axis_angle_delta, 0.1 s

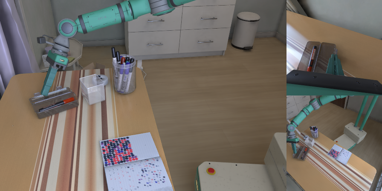R 820 -26 23, 34 47 -82, 57 -79 -22, 1. Camera 370 855 648, 5 -82 -58, -100 -6 1

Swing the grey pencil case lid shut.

position: 0.0 0.0 0.1; rotation: -1.00 -0.07 0.00 0.5; gripper: 0.0
